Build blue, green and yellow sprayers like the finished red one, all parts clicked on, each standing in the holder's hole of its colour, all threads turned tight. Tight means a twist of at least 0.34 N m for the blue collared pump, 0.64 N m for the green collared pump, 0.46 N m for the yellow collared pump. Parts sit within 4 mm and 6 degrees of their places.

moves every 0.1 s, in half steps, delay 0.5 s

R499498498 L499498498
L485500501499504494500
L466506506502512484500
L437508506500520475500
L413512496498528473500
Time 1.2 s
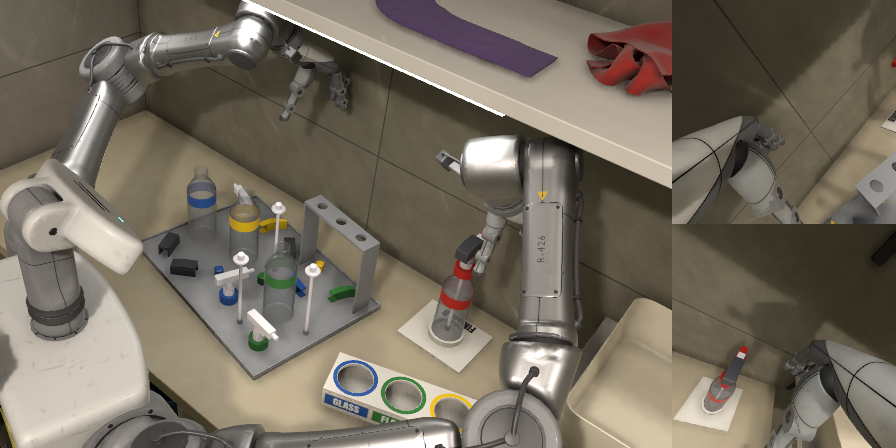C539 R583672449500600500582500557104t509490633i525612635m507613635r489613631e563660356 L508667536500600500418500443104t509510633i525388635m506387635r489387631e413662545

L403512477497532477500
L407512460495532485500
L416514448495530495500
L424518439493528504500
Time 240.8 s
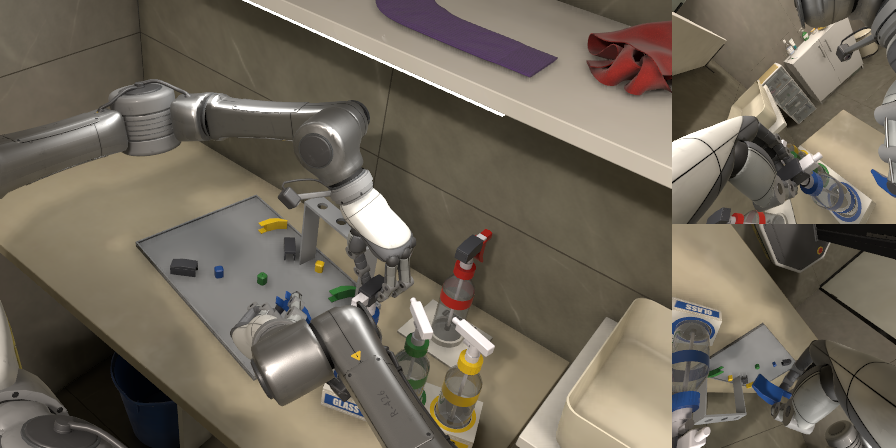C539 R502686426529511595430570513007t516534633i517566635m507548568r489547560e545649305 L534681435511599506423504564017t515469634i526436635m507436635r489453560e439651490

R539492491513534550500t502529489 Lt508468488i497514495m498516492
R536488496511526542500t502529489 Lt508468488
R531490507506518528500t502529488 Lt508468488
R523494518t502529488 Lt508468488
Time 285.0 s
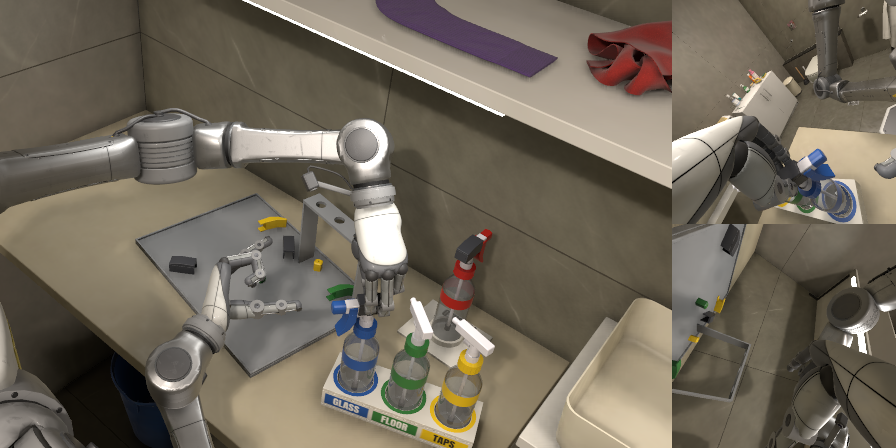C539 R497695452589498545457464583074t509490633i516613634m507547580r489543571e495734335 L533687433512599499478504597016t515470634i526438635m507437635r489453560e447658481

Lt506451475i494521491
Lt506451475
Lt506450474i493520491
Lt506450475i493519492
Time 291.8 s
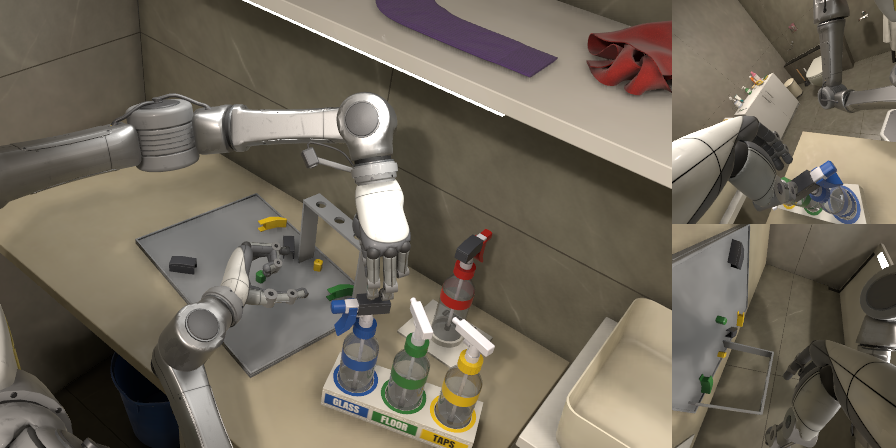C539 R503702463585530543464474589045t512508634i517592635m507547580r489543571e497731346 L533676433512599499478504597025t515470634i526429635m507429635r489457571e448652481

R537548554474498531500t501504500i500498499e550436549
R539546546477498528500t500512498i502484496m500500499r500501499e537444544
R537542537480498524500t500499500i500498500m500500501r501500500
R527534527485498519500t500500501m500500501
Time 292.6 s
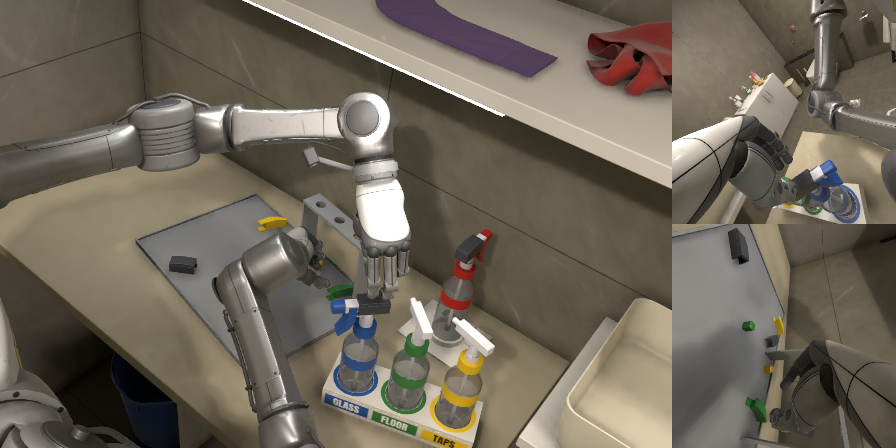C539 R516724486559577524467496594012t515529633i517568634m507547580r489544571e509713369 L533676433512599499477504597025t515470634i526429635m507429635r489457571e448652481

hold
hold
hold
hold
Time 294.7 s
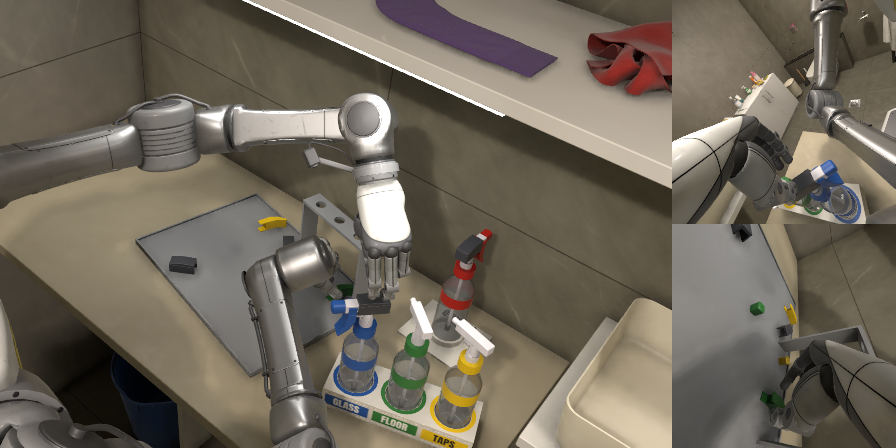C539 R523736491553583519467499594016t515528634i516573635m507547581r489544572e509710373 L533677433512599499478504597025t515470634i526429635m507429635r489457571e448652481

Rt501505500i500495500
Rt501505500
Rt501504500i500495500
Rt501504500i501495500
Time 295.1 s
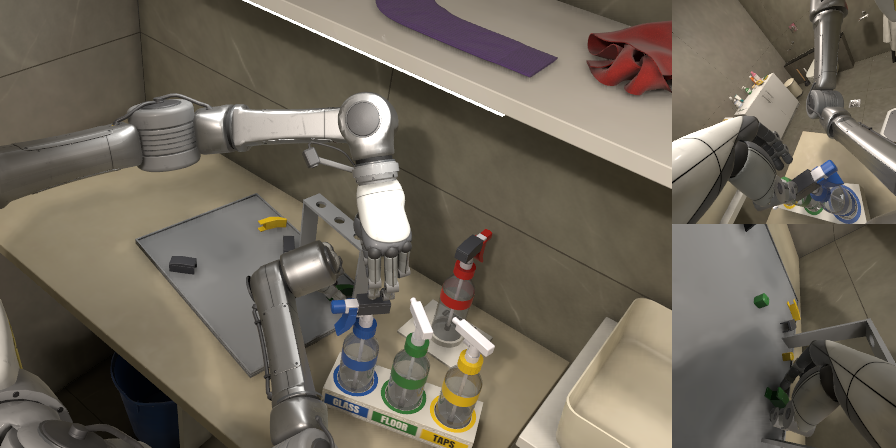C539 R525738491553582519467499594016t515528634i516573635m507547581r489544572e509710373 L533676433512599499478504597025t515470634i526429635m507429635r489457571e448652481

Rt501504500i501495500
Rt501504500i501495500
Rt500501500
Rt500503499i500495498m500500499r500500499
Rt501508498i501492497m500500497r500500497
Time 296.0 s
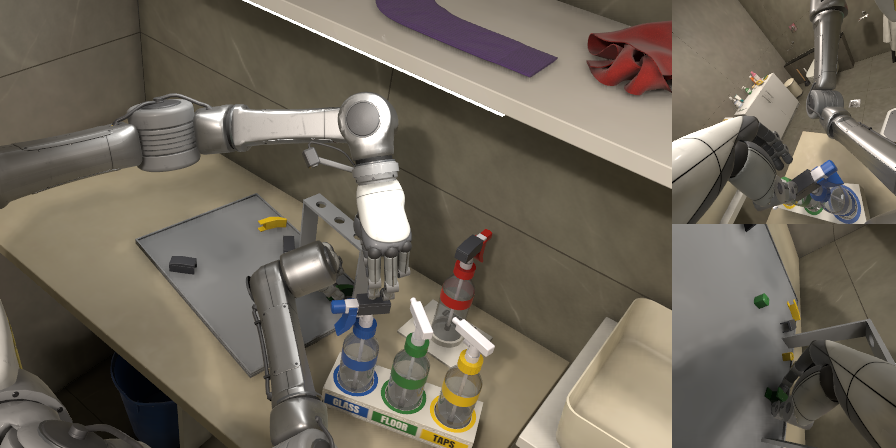C539 R525738491553582519467499594004t516535635i517564636m507547581r489544572e509710373 L533676433512599499478504597025t515470634i526429635m507429635r489457571e448652481

Rt500511496i501489496m500500497r500500497
Rt500510497m500500497r500501497
Rt501510497m500500497r500501497
R497492497t501511497m500500497r500501497
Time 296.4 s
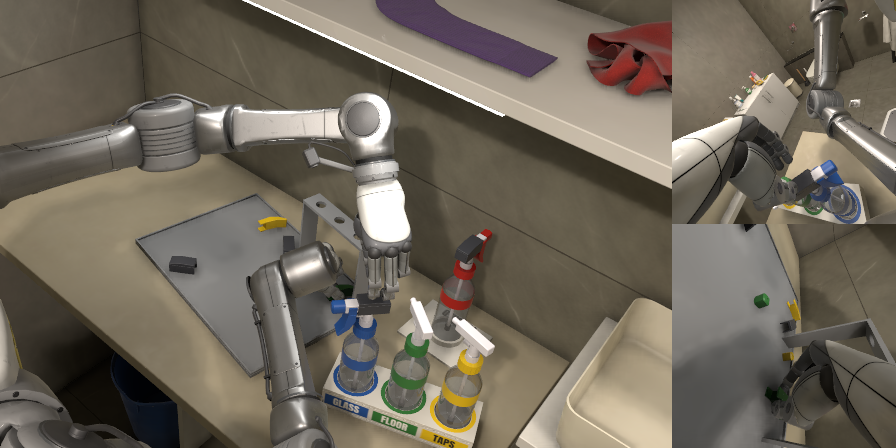C539 R525738491553582519467499594003t516537634i517563635m507547577r489544568e509710372 L533677433512599499478504597025t515470634i526429635m507429635r489457571e448652481

R487478495t501511497m500500497r500501497
R478460491t501511497m500500497
R468446488t501511497m500500497r500501498
R458446486498502501500t501511497m500501498r500501499e508486510
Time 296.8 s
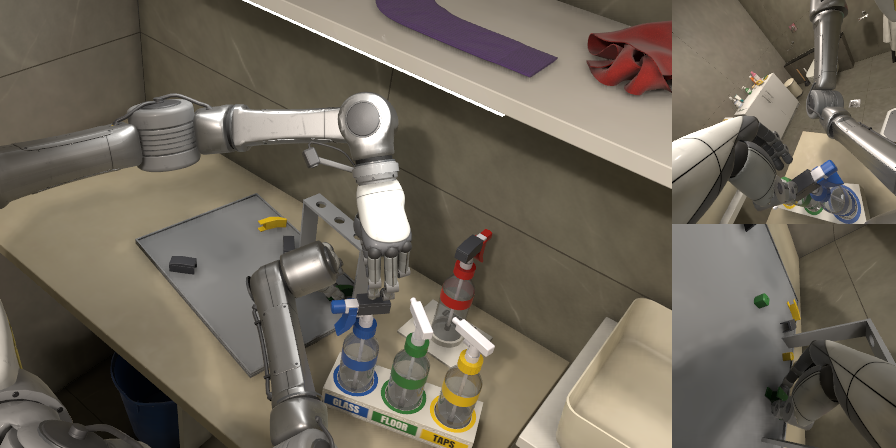C539 R525738491553582519467499594003t516536634i517563635m507548573r489544564e509710372 L533677433512599499478504597025t515470634i526429635m507429635r489457571e448652481

R438456484494508501500t501511497e510478517
R423472480492516500500t501511497e509472523
R409488477493524503500t501511497e489484530
R403498475493530503500t501511497e461508536
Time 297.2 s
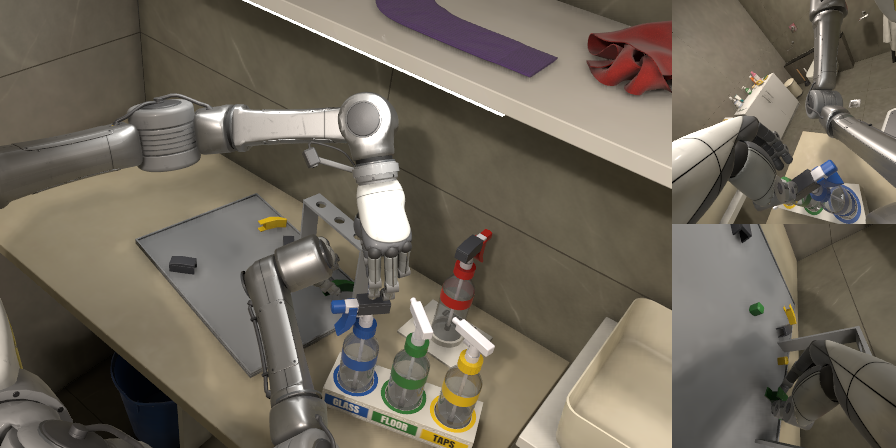C539 R522733490553582520467499594003t516536634i517563635m507548570r489545561e509710372 L533677433512599499478504597025t515470634i526429635m507429635r489457571e448652481

R402506473496534501500t501511497e438526537
R403512474500536500500t501511497e429532533
R412520473506536501500t501511497e430534521
R426526475506532501500t501511497
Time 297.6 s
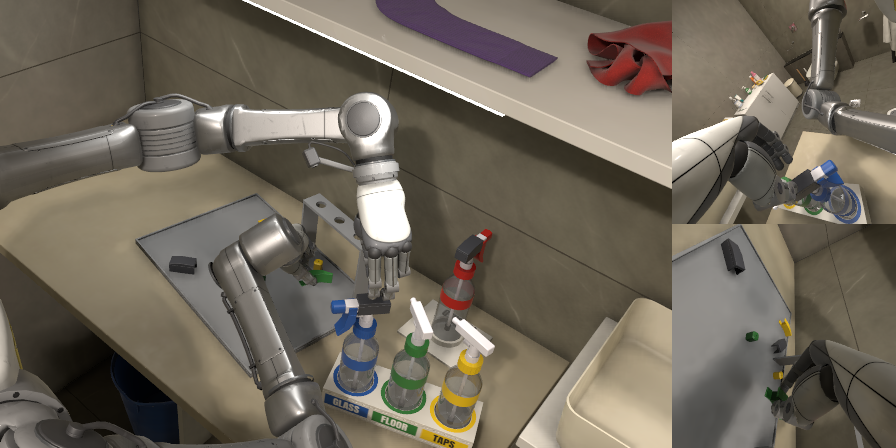C539 R509725486554583512475502597003t516536634i517563635m507549568r489546560e511706375 L533676433512599499477504597025t515470634i526429635m507429635r489457571e448652481

R449528480504522501500t501511497
R472524489502512499500t501511497 L499498498
R489514495t501511497
Rt500511497
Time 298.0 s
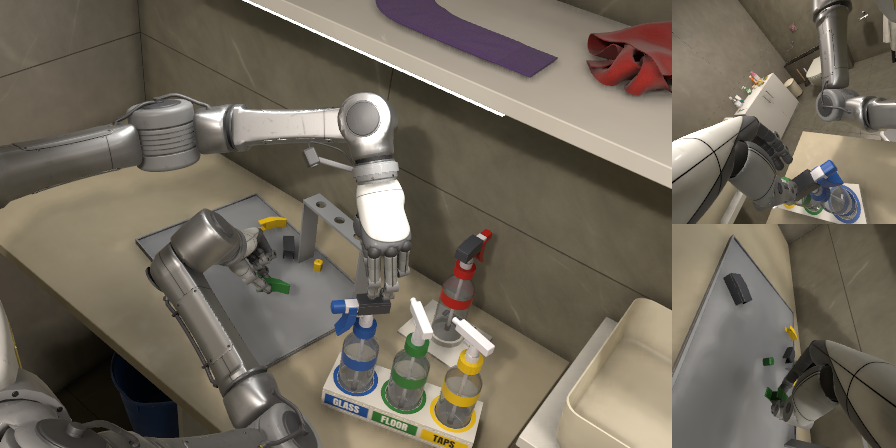C539 R489727480554584499499502600003t516536634i517563635m507549568r489546560e501710381 L533676433512599499478504597025t515470634i526429635m507429635r489457571e448652481

Rt500511497
Rt500511497
Rt500512497
Rt500512497i502490497
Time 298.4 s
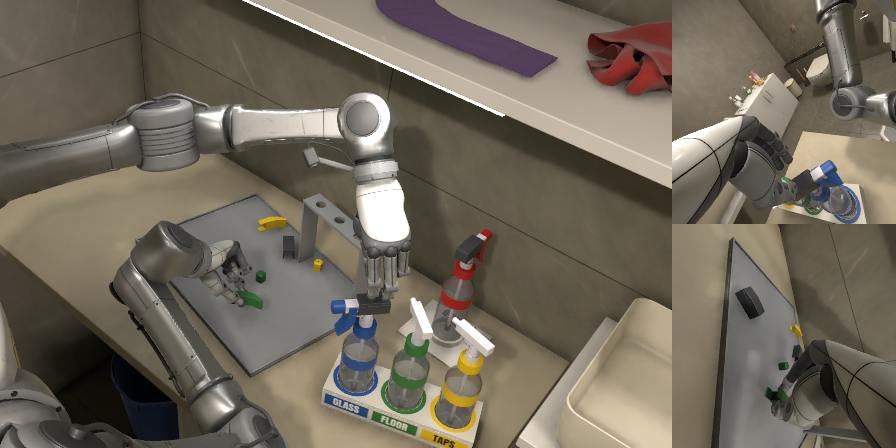C539 R480732477554584494513499599003t516536634i517563635m507549568r489546560e490716383 L533676433512599499478504597025t515470634i526429635m507429635r489457571e448652481

Rt500511496
Rt500511496
R501498496t500511496i501489496
Rt500510497
Rt500510497
Rt500511497
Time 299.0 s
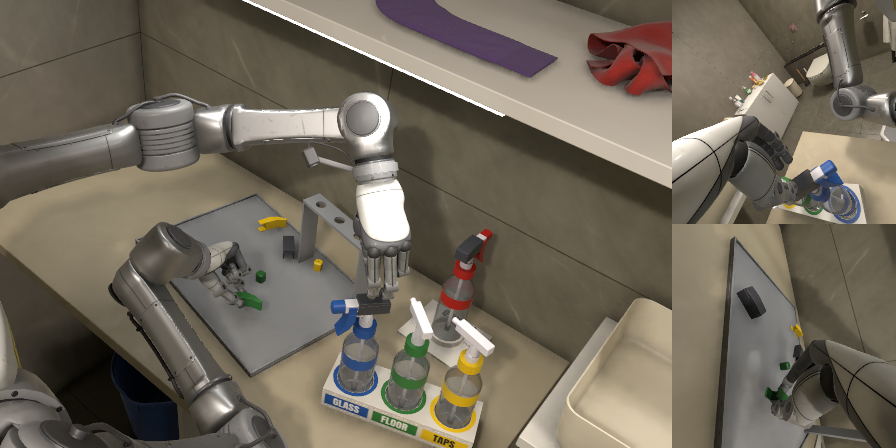C539 R480733477554584494513499599003t516537634i517563635m507549568r489546560e490716383 L533676433512599499478504597025t515470634i526429635m507429635r489457571e448652481

Rt500511497
Rt500511497
R497508497502498499500t500511497
R495520497504498493500t500511497
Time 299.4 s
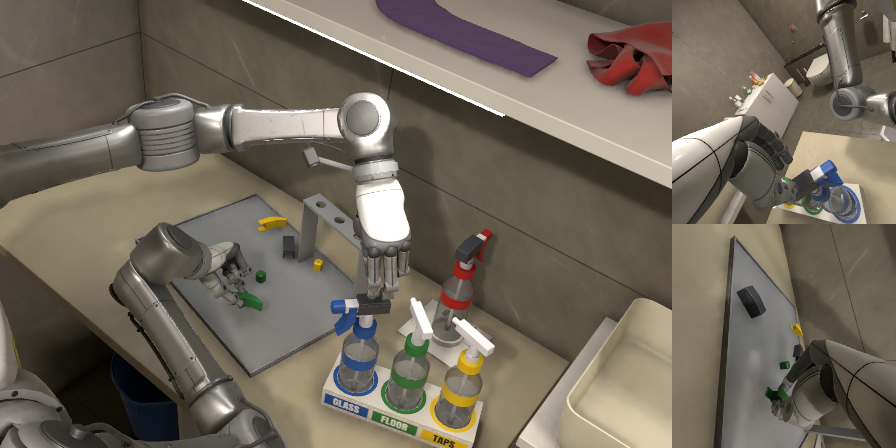C539 R480733476554584494513499599003t516537634i517563635m507549568r489546560e490716382 L533676433512599499478504597025t515470634i526429635m507429635r489457571e448652481

R497526497502498492500t500511497
R499522498t500511497
R499512498t500511497
R499504498t500511497
Rt500511497
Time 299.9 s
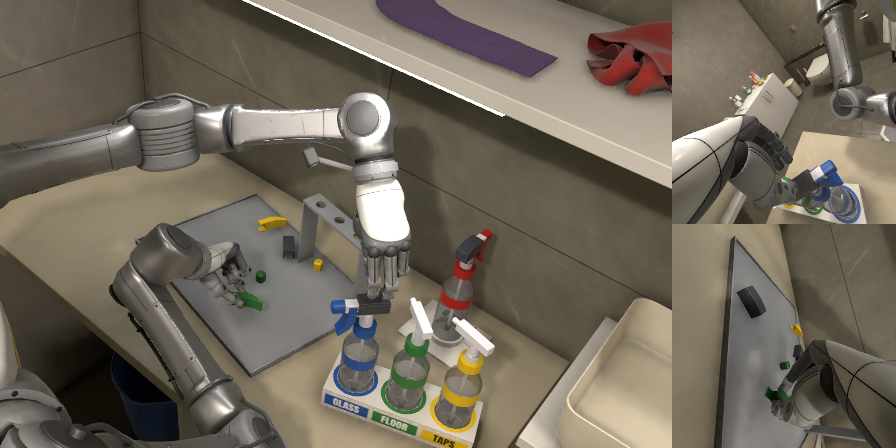C539 R480733476554584494512499599003t516537634i517563635m507549568r489546560e490717382 L533676433512599499478504597025t515470634i526429635m507429635r489457571e448652481

Rt500511496
Rt500511496
Rt500511496
Rt500510497i502490497
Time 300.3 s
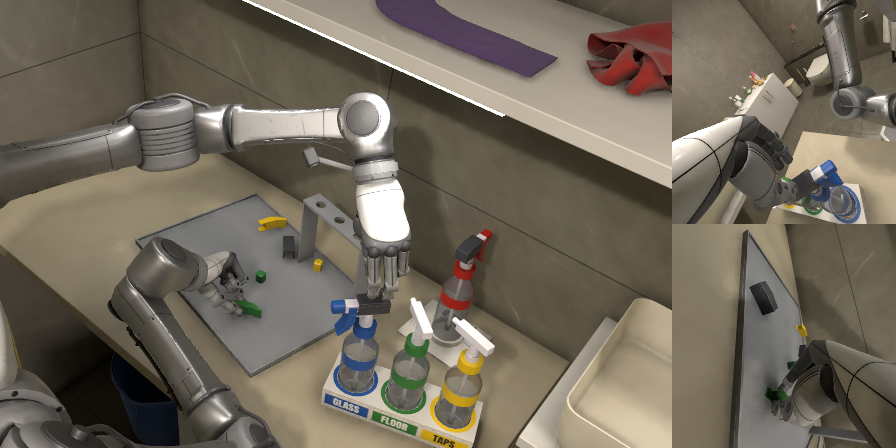C539 R480738476557582495511498599003t516537634i517563635m507549568r489546560e490718380 L533676433512599499478504597025t515470634i526429635m507429635r489457571e448652481

Rt500504499i501496499
Rt500500501i500501500
Rt500499500
hold
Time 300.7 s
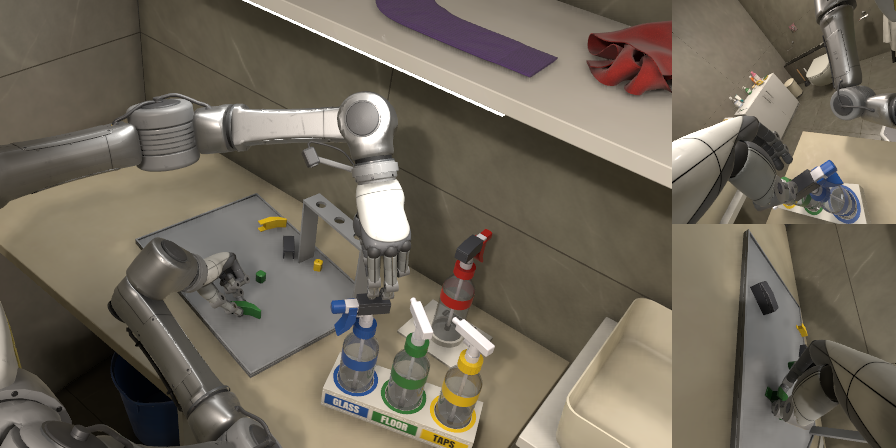C539 R480738476557582495511498599003t516537634i517563635m507549568r489546560e490718380 L533676433512599499478504597025t515470634i526429635m507429635r489457571e448652481

Rt500499499i500501499
Rt500498500i500502500
Rt499494500i499507500m500500502r500499502
Rt499494500i499507500m500501504r500499505
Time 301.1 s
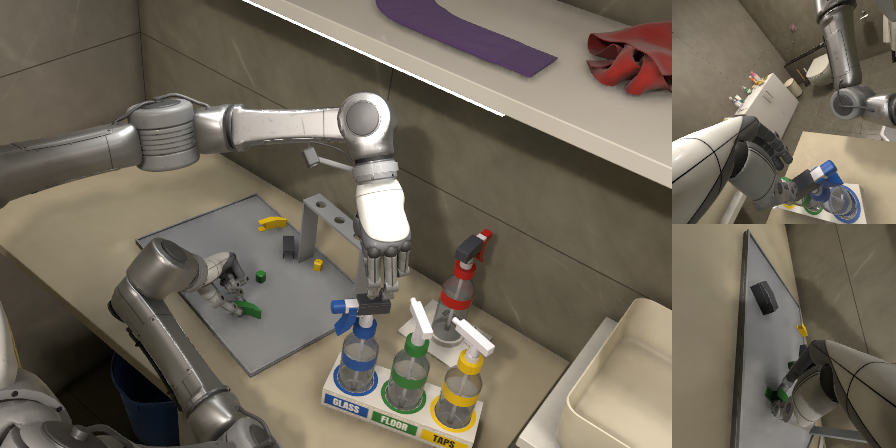C539 R480738476557582495511498599004t516536634i517564636m507549568r489546560e490718380 L533676433512599499478504597025t515470634i526429635m507429635r489457571e448652481

Rt499496500m500499507r500499506
Rm500496506r500499506
R494482499m500498506r500499505
R488462499t500501500i500501500m499500506r500499505
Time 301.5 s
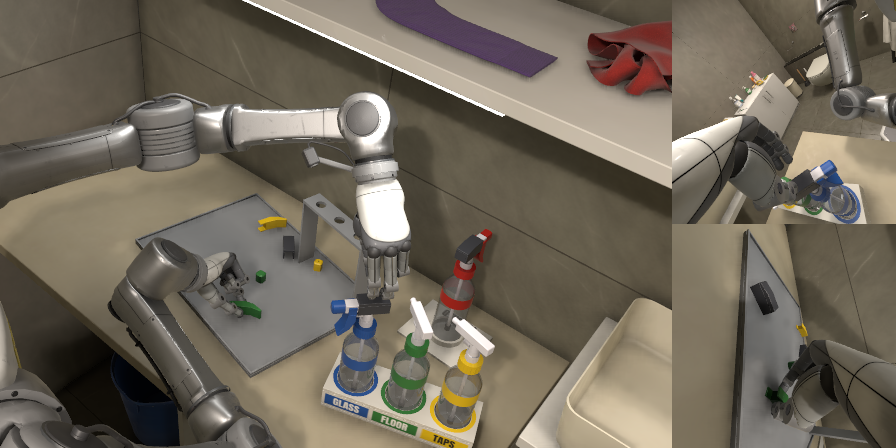C539 R480738476557582495511498599007t516534634i517566635m507549568r489546560e490718380 L533676433512599499478504597025t515470634i526429635m507429635r489457571e448652481

R484446500501502502500t500502500i500499500
R486442499504504507500t501506499i501495499m500501501r500500501e509478523
R499456494511510523500t500500501i500499500m500500501r500500501e526482504
R517470490522518540500t500501500i500499500e522506476
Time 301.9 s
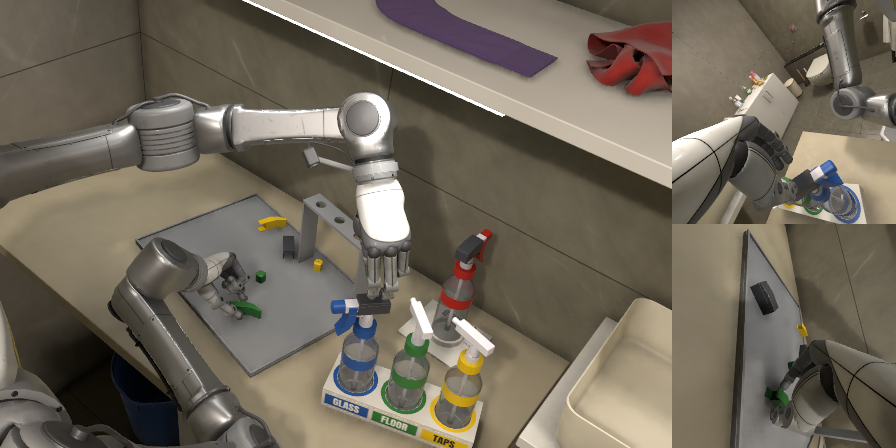C539 R480738476557582495511498599015t515529634i516573635m507547575r489545566e490718380 L533676433512599499478504597025t515470634i526429635m507429635r489457571e448652481

R532484485527524551500t499496501i499502501m500500501e517526453
R539492480530526556500t500498500i500500501e536520443
R544496479530526556500e560508434
R543500481531526554500i500499500e566502427
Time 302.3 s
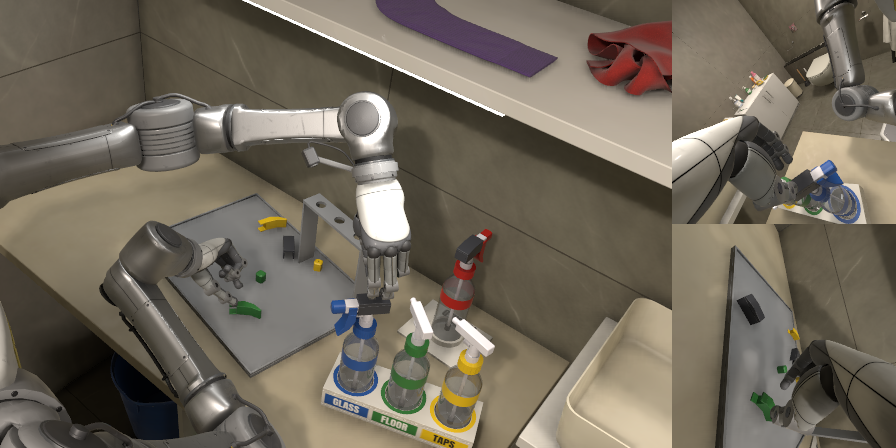C539 R477729476555584496513496599013t515531634i517572635m507547580r489544571e490716384 L533676433512599499478504597025t515470634i526429635m507429635r489457571e448652481

R541506483530526556500e540516423
R535510481530524556500e502538422
R526512485526520545500e480544438
R514512491519516533500
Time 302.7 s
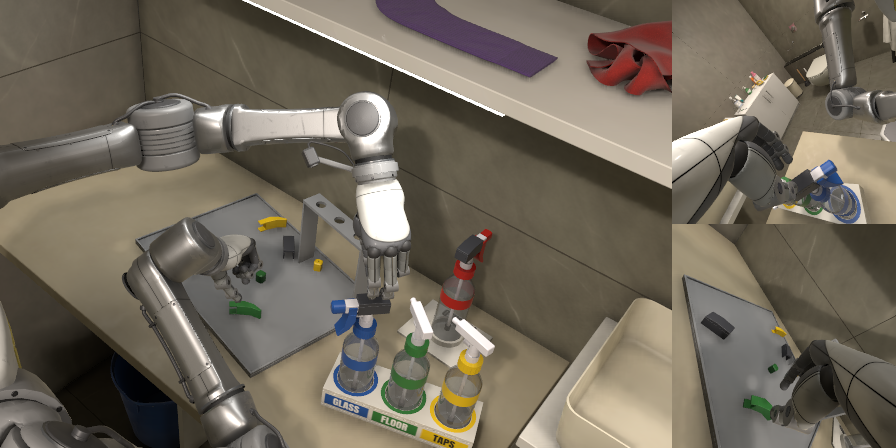C539 R481726474523597506531486594014t515530634i516573636m507547580r489544572e495718376 L533676433512599499478504597025t515470634i526429635m507429635r489457571e448652481

R507510497510510519500
R500504500
hold
hold
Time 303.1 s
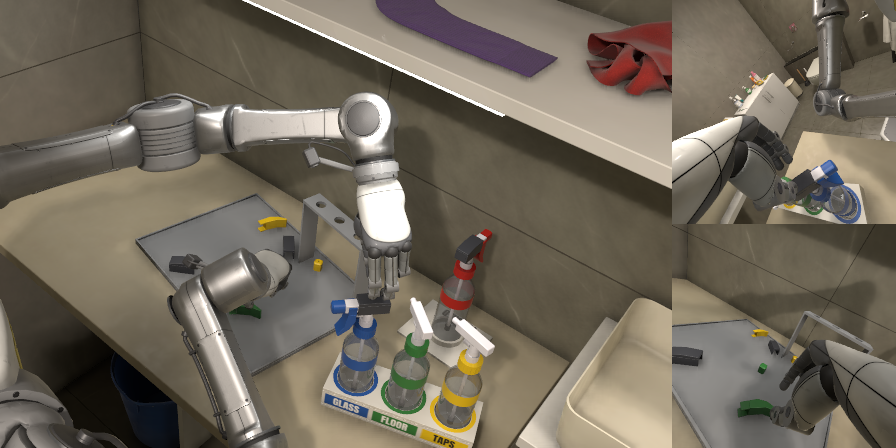C539 R489727472486595527554484583014t515529634i517572636m507547580r489544572e503722360 L533676433512599499477504597025t515470634i526429635m507429635r489457571e448652481

hold
hold
hold
R496498501
